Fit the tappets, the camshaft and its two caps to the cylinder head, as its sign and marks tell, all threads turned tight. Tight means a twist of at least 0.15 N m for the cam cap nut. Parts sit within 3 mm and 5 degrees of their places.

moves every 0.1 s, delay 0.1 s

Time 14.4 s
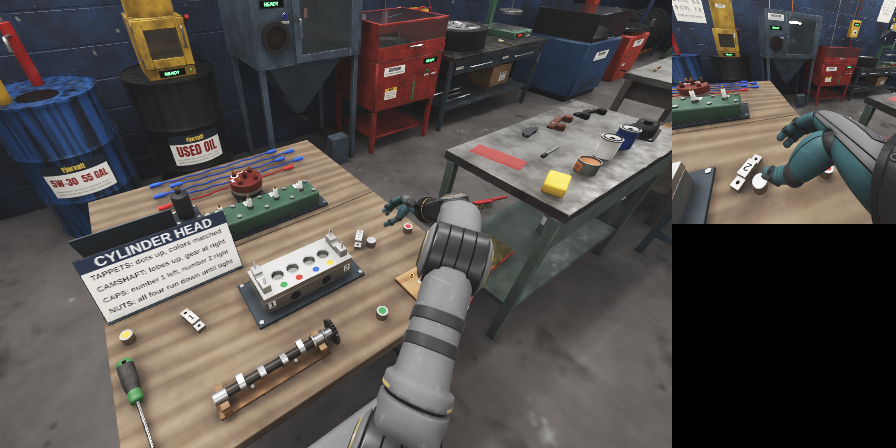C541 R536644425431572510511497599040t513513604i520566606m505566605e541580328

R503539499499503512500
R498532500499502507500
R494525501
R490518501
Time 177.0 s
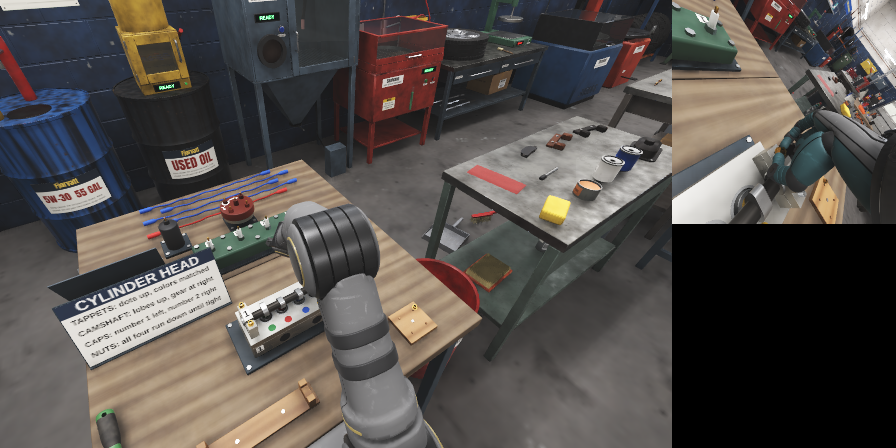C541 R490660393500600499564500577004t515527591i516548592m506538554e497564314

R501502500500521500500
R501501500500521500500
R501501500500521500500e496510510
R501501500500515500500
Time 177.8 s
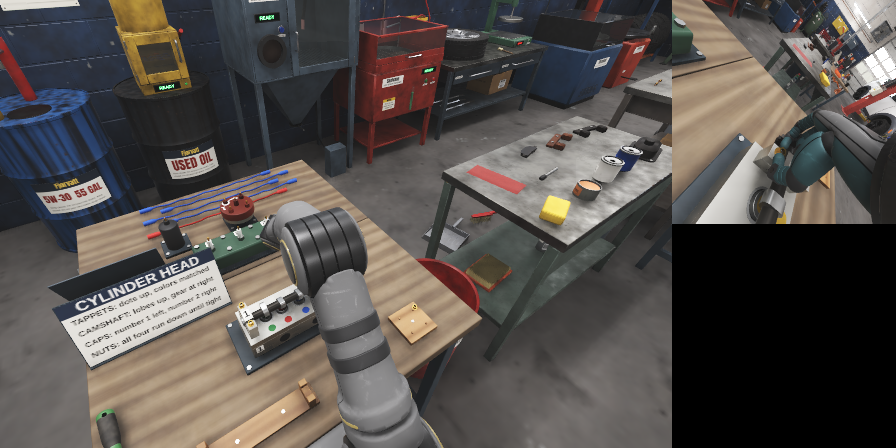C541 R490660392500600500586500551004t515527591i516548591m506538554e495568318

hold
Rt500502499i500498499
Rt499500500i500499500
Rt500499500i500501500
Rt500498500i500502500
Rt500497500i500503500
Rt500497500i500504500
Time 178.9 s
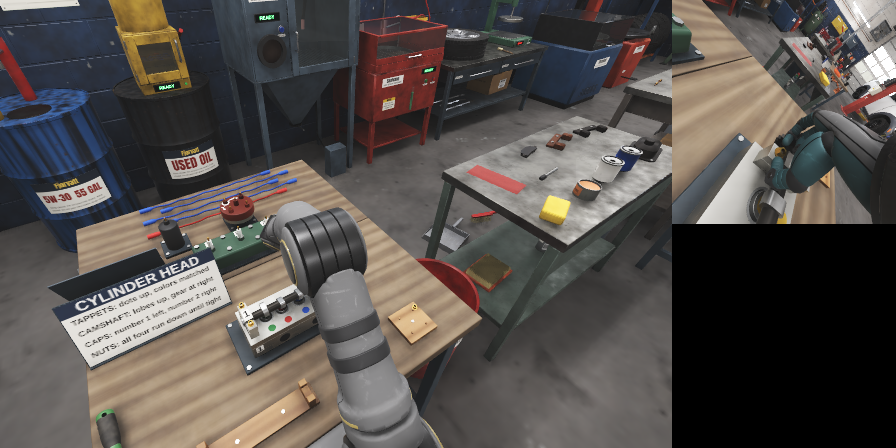C541 R490661392500600500586500551011t514522591i515555591m506537558e495568318

hold
hold
R501485500t500499500i500501500m500500501
R503471500500499500500
R510466498500495500500
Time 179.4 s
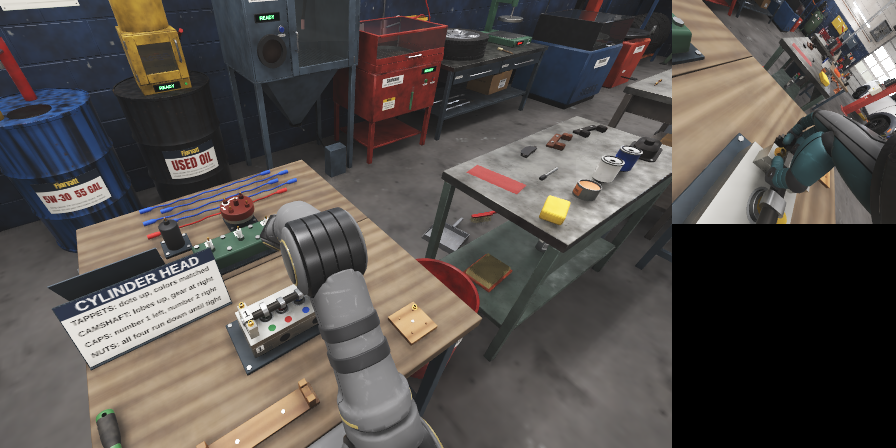C541 R490660392500600500586500551011t515523590i515557592m506537562e495568318

R518471496500489500500
R524481495500483500500
R528489495500478500500
R530494494500476500500
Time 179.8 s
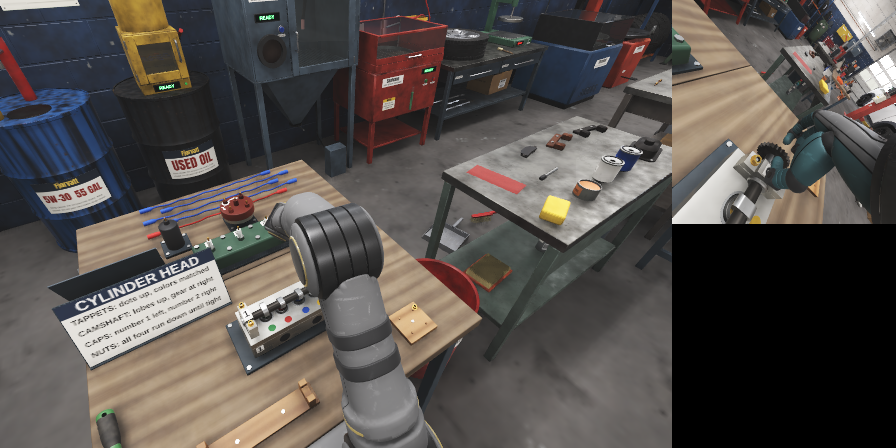C541 R494651392500600500581500559012t515522590i515557592m506537562e499562312

R532497493500475500500
R534500493500474500500
R535502492500474500500
R537504492500474500500
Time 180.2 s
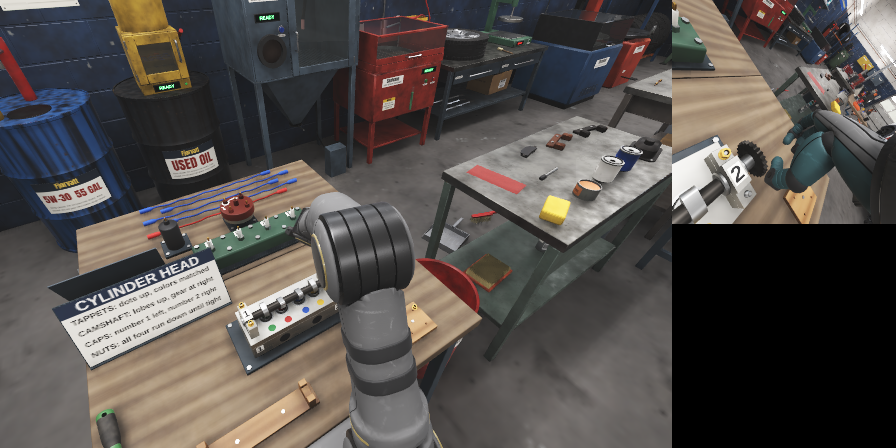C541 R503650390500600500563500578012t515522590i515557592m506537562e505557306

R537507492500474500500
R536510492500474500500
R533512493500474500500
R533515493500474500500
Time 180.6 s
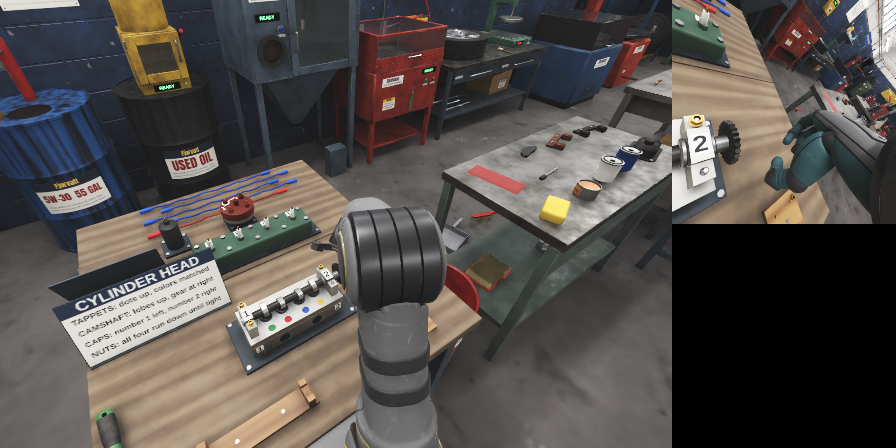C541 R520650386500600500539500592012t515522590i515557592m506537562e517553301

R533519493500474500500
R533521493500475500500
R533522493500476500500
R533521493500476500500
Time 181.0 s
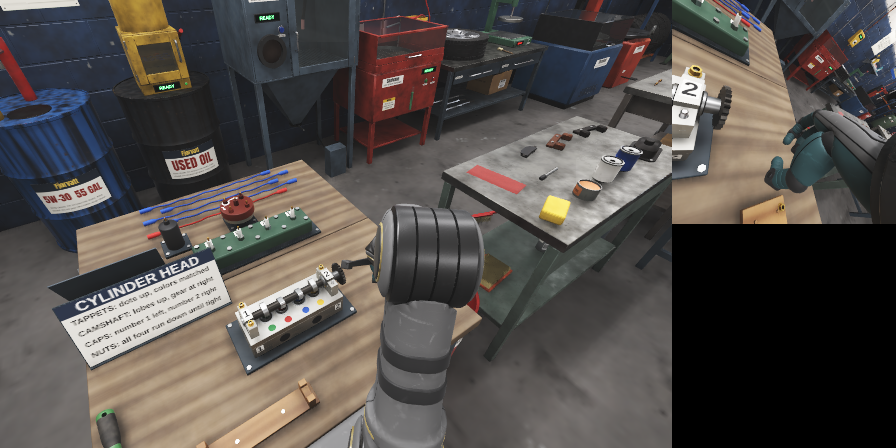C541 R530656384500600499512501599012t515522590i515557592m506537562e527553303

R534521494500475501500e590531488
R535519494501475501500e598544479
R535518495502474501500e597558470
R535517496502474501500
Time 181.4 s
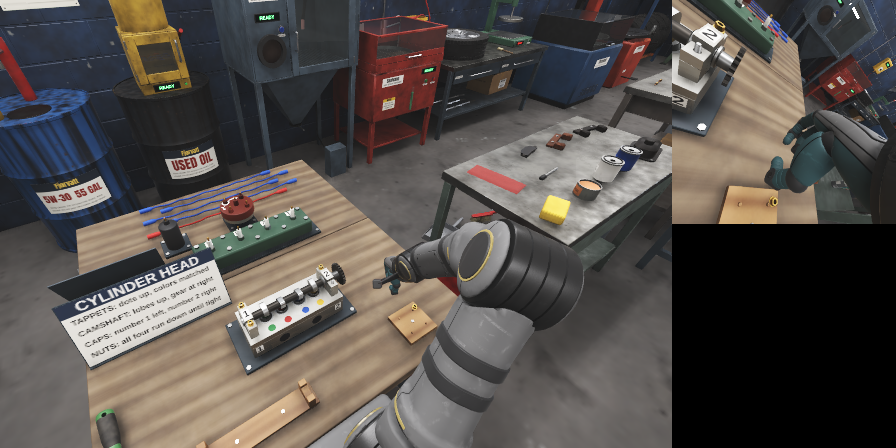C541 R540663381501600497485503599012t515522590i515557592m506537562e552561302

R535516496502475501500
R530514496502476501500
R523512496502478500500
R518512497501483500500
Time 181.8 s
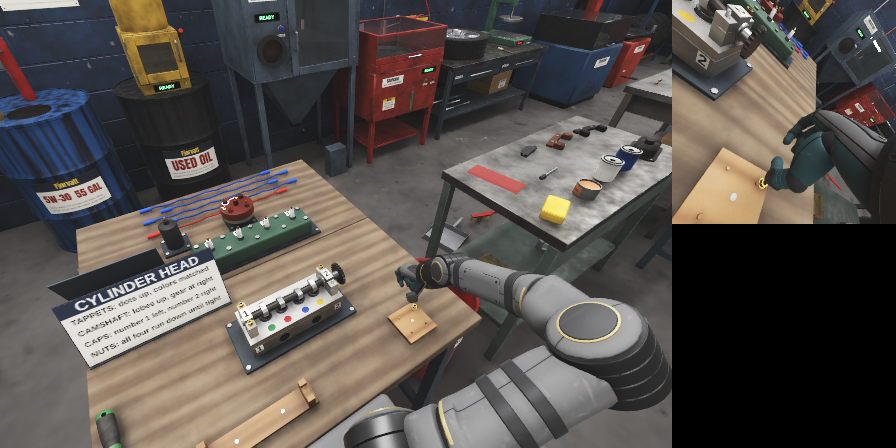C541 R550669380500600499460501591013t515522590i515557592m506537562e576582292

R515513497500489500500
R512515498500494500500
R509516498
R505513499
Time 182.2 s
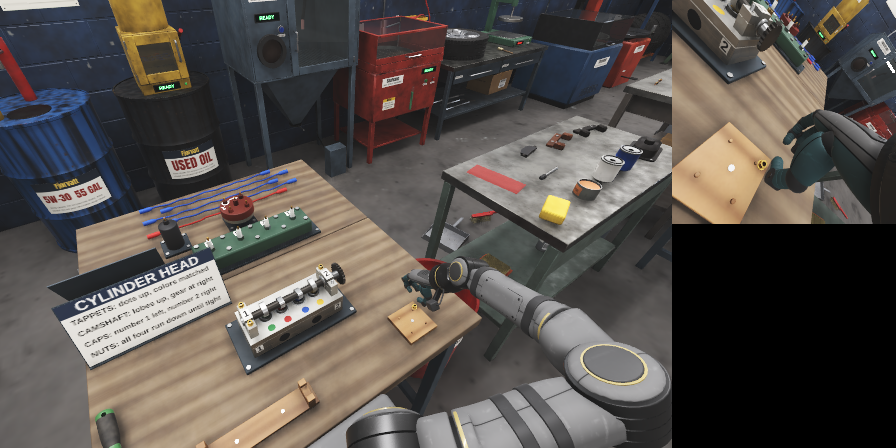C541 R555672379500600500446500584013t515522590i515557592m506537562e582594288

hold
R500504500
hold
hold
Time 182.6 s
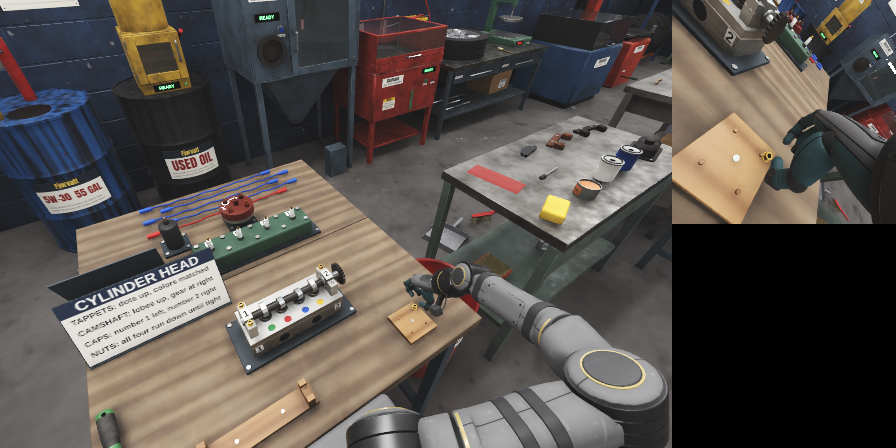C541 R557676379500600500445500584013t515522590i515557592m506537562e583596288

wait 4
R499499501
hold
hold
R498510501
R498520502
R498525502
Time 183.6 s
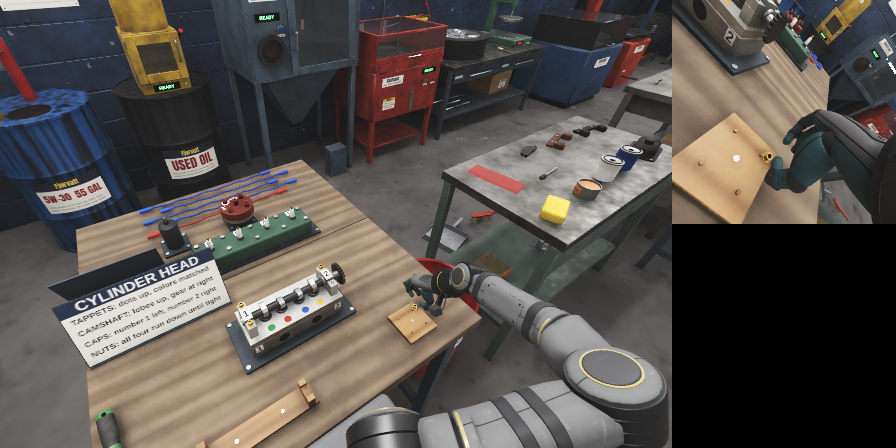C541 R557676379500600500446500584013t515522590i515557592m506537562e583596288

R499522502
R499514501
hold
hold
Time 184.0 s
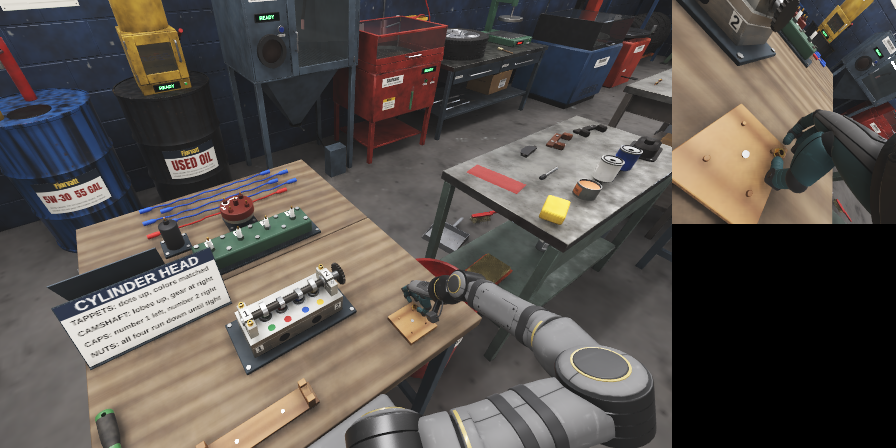C541 R556683379500600500445500584013t515522590i515557592m506537562e583599291

hold
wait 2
Rt500505500i500495500
hold
hold
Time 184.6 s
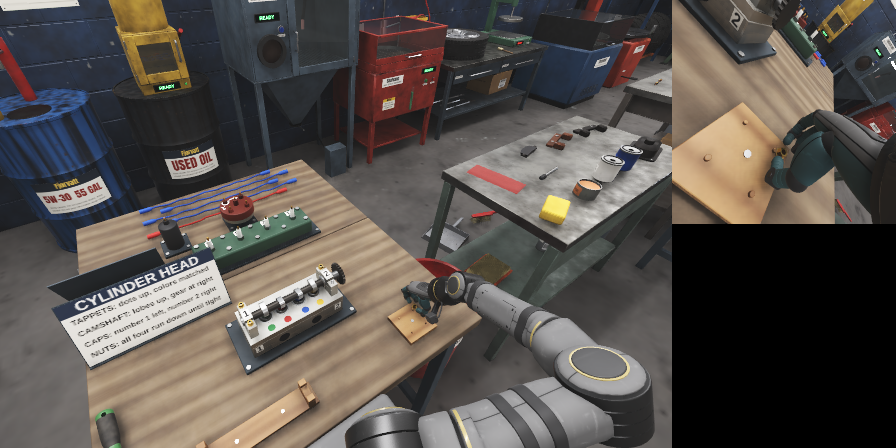C541 R556684379500600500446500584009t515524591i515555591m506537562e583600291

Ri501496500
Rt500501500i501496501
Rt500501500i501496501
Rt500502500i500496500
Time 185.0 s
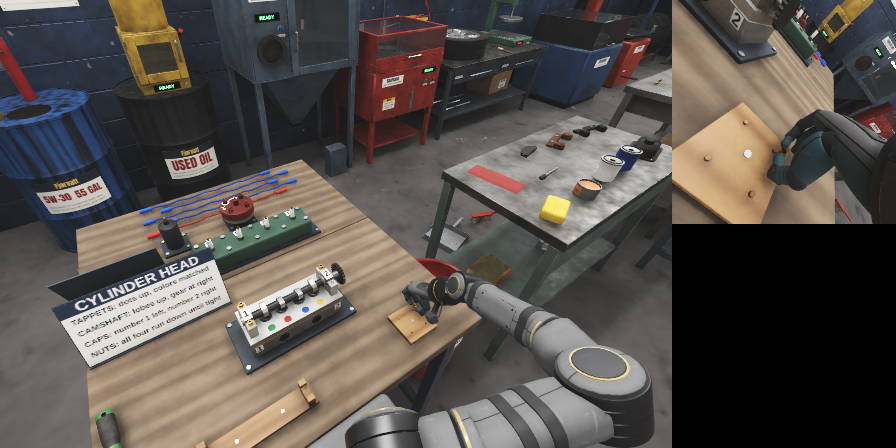C541 R556684379500600500446500584004t515527591i516550592m506537562e583600291

Rt500501500i500497500
Rt500501499i500498499
Rt500503498i500496498m500500497
hold
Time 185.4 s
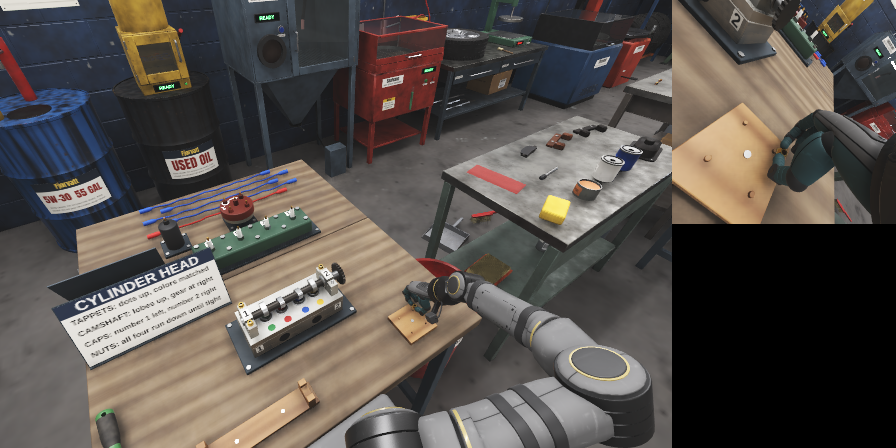C541 R556683379500600500446500584003t514527591i515549592m506537562e583599291

Rt501505498i501496498
Rm500500497
hold
Rm500500497
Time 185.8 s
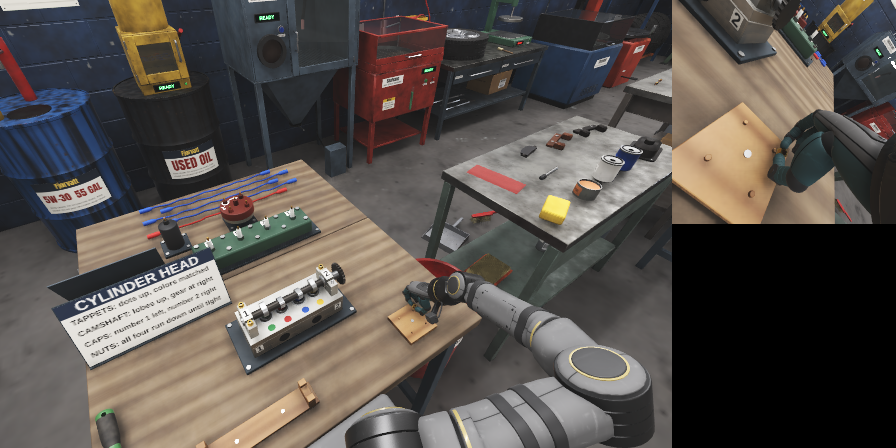C541 R556683379500600500446500584003t514527591i516548592m506537558e583600291

hold
Rm500500498
Re502506497
Re504514494
Re506522489
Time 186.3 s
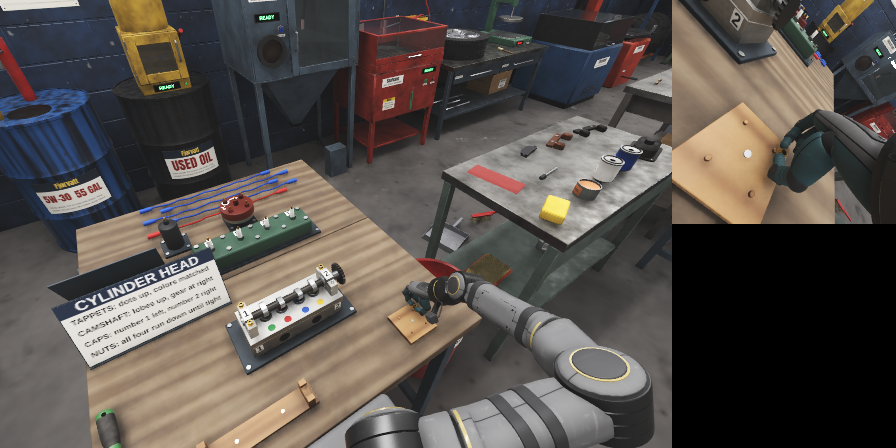C541 R556684379500600500446500584003t514527591i516548592m506537555e583600291

Re505522491
hold
hold
hold
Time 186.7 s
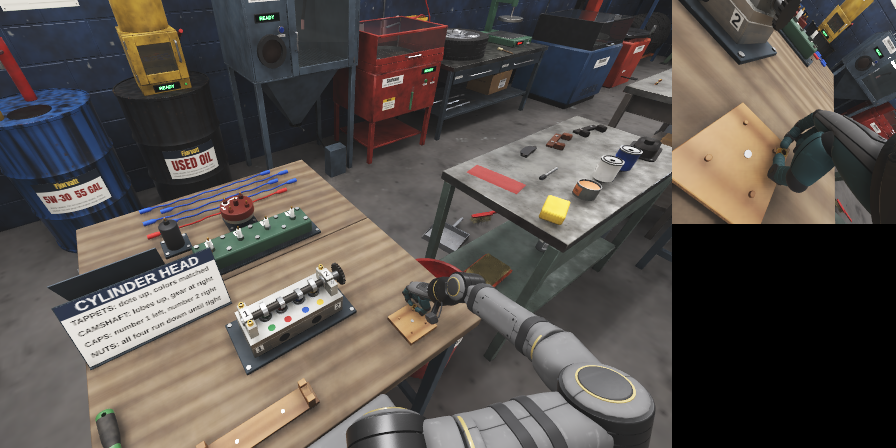C541 R556684379500600500445500584003t514527591i516548592m506537555e585606288

hold
hold
R500492501
R498483501
R492474501500503500500e498482498
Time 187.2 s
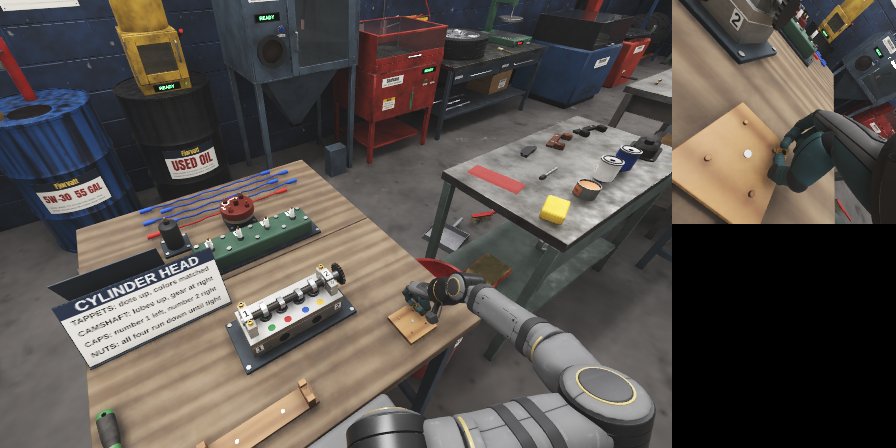C541 R556683379500600500446500584003t515527591i516548592m506537555e585606288

R484469500500506500500e496473498
R478471500500513500500
R474474501500519500500
R470476501500524500500
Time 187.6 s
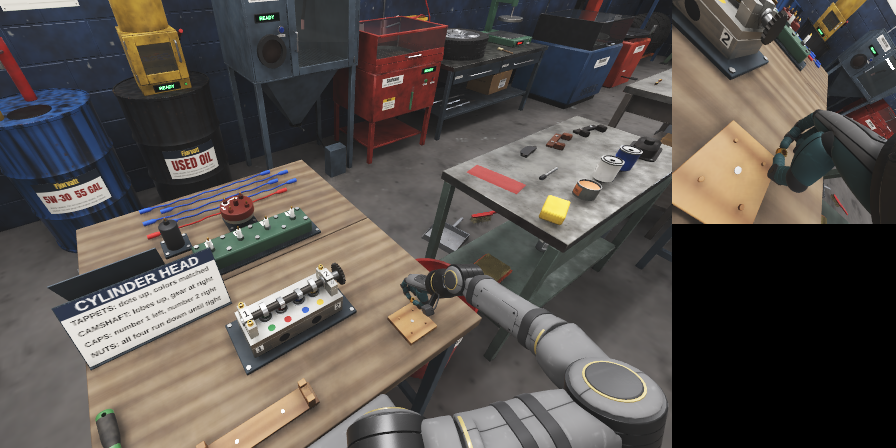C541 R553675379500600500450500587003t515527591i516548592m506537555e584599287

R466476501500526500500e455422524
R463474501500526501500e447427524
R461474500500527501500e450443518
R460473501500527501500
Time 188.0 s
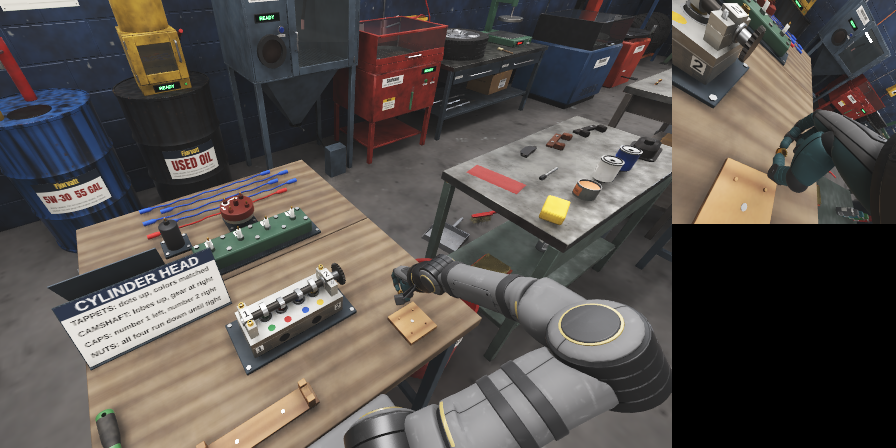C541 R544668379501600500474501597003t515527591i516548592m506537555e573577294

R460473501501528501500
R461473502501528501500
R461474502501528501500
R463475501500528500500
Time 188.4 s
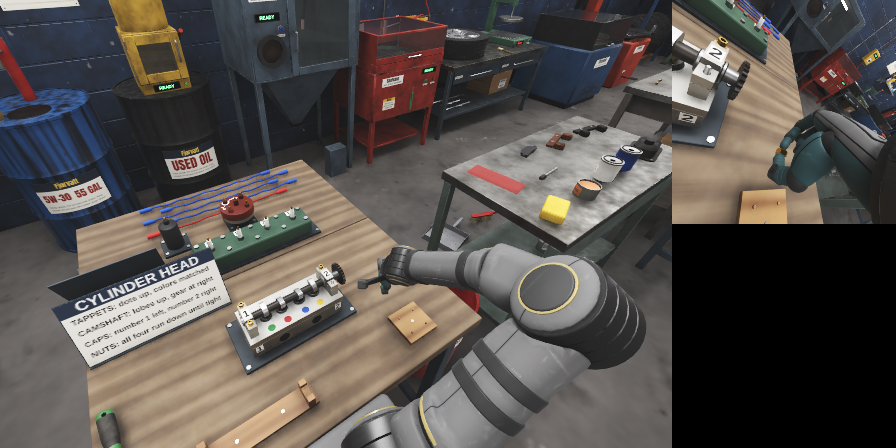C541 R532660379501600499502501600003t515527591i516548592m506537555e561566297

R463477501500528500500
R464479500500528500500
R463481501500527500500e475496522
R461485501500527500500e475501526
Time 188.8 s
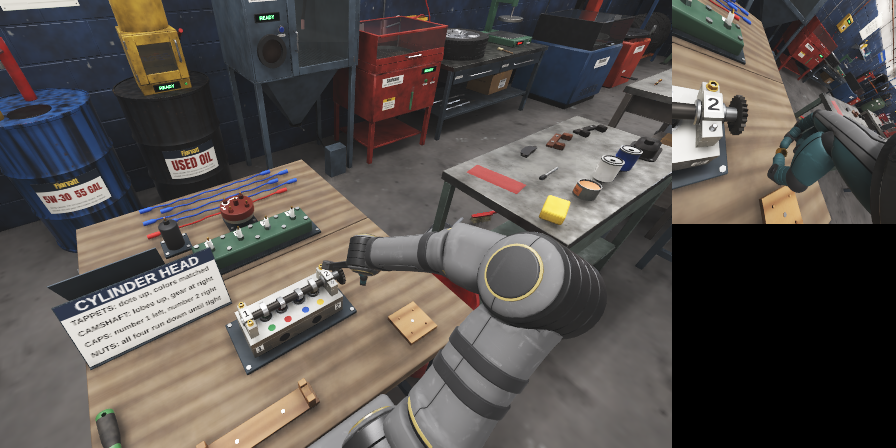C541 R520652380500600499532500595003t515527591i516548592m506537555e553561301

R460490501500527500500e474505531
R464496500500525500500e475508530
R471501500500521500500
R479508500500515500500
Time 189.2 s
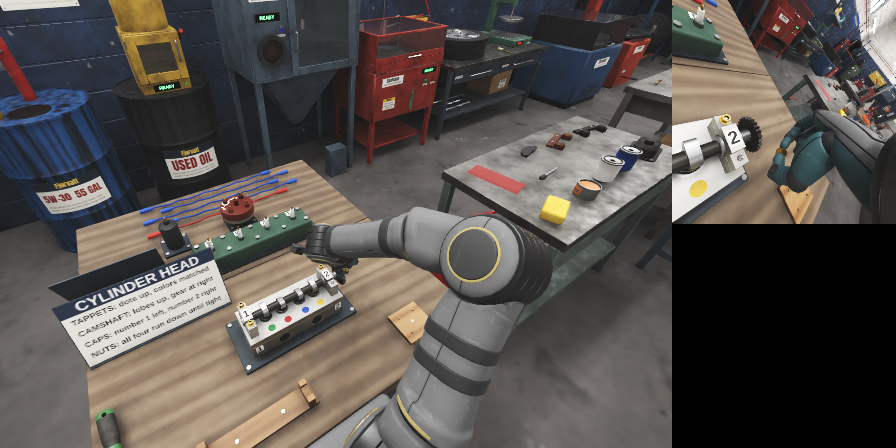C541 R509649380500600500557500582003t515527591i516548592m506537555e545562310

R484515500500509500500
R490519501
R495520501
R498514500500501500500
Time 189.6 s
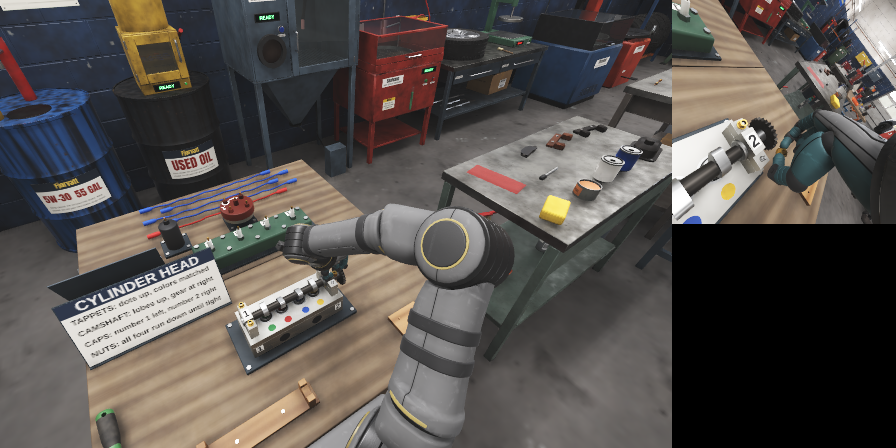C541 R498653381500600500568500573003t515527591i516548592m506537555e534567317

hold
R500503500
hold
hold
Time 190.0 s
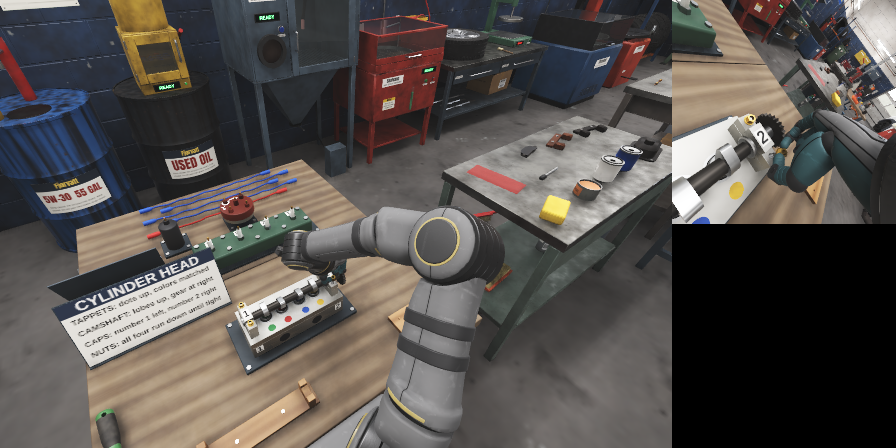C541 R497657381500600500569500573003t515527591i516548592m506537555e534568319

hold
R500502501
R500503501
R500505501
R499505501
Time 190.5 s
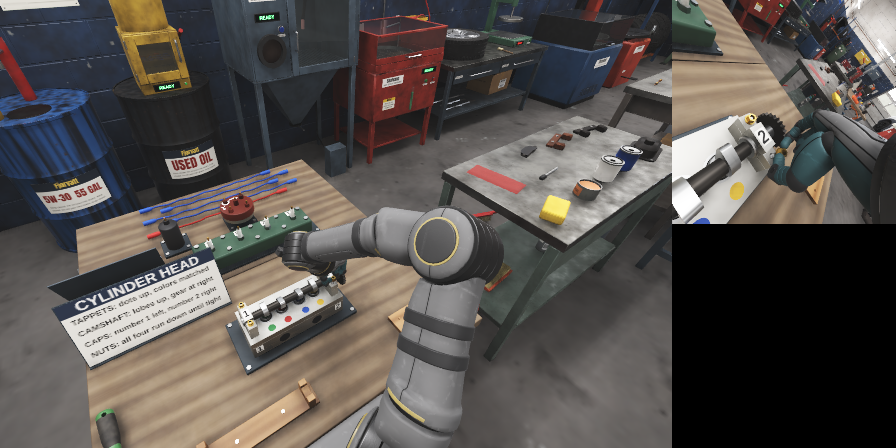C541 R503656380500600500568500573003t515527591i516548592m506537555e540567319

R499505501
R500505501
hold
hold
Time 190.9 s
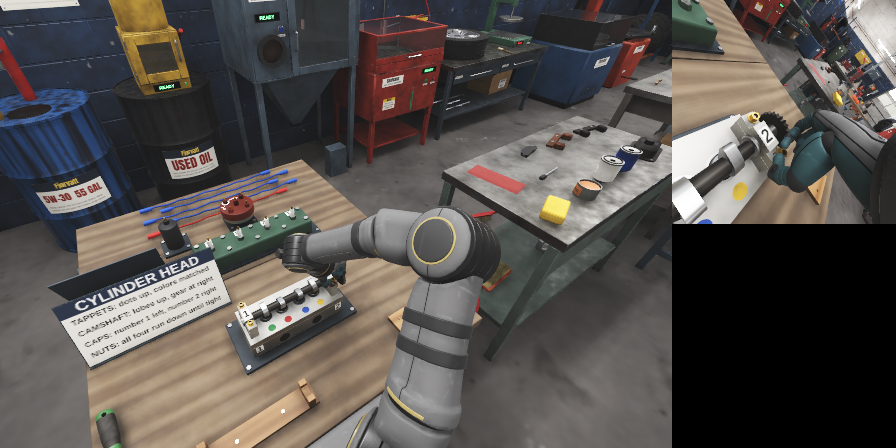C541 R497659381500600500569500573003t515527591i516548591m506537555e533569320

hold
hold
hold
R500500501
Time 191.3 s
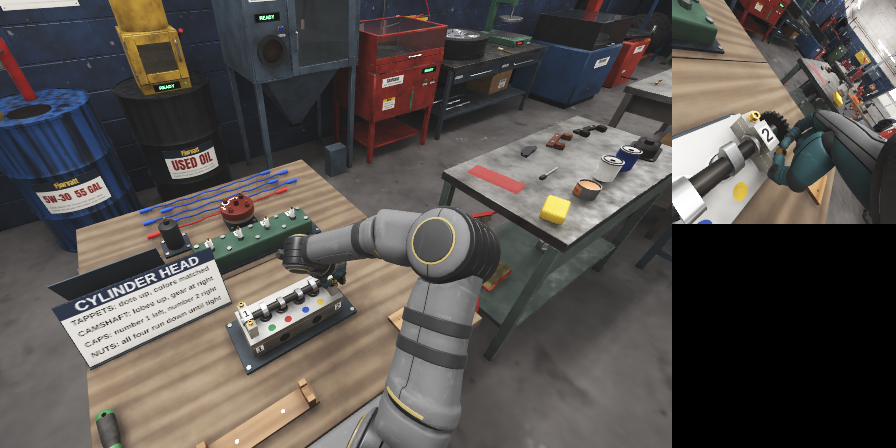C541 R503658380500600500568500573003t515527591i516548591m506537555e539568320

hold
R501500501
hold
hold
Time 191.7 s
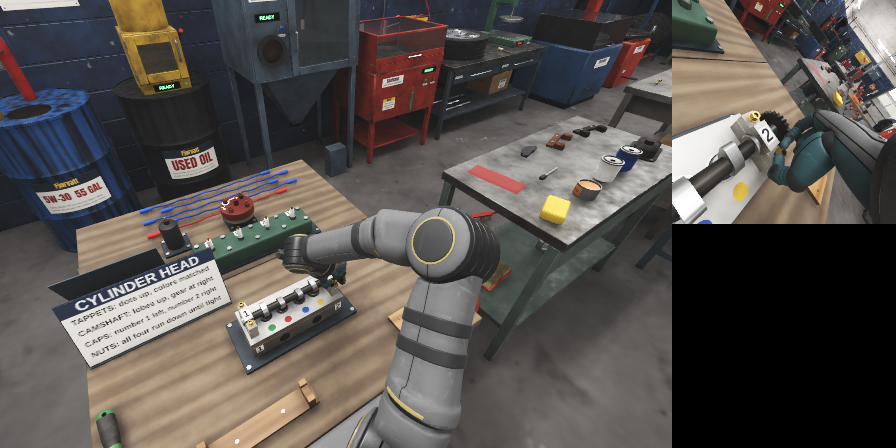C541 R503658380500600500568500573003t515527591i516548591m506537555e539568320

R500501501500508500500
R500501500500516500500t501505497i500497499m500501499e495508510
R500502500500522500500
R500502500500525500500
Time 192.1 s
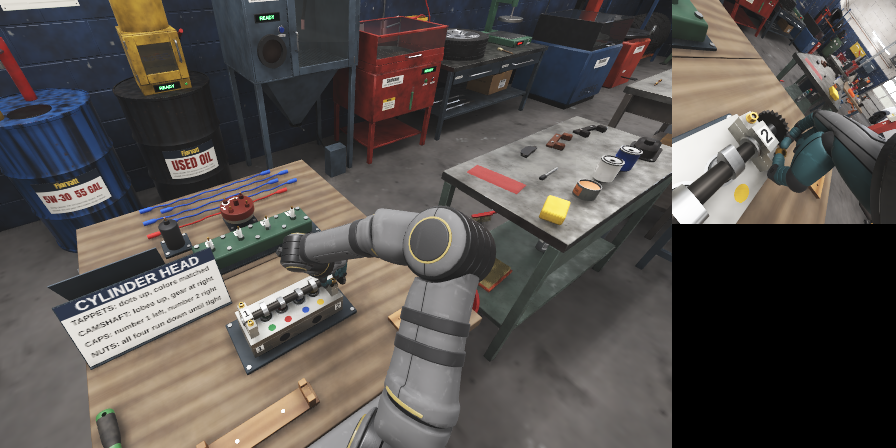C541 R503658380500600500574500567004t515526591i516548591m506537555e539569321

R501502500500526500500
R501502500500525500500
R500501500500518500500
hold
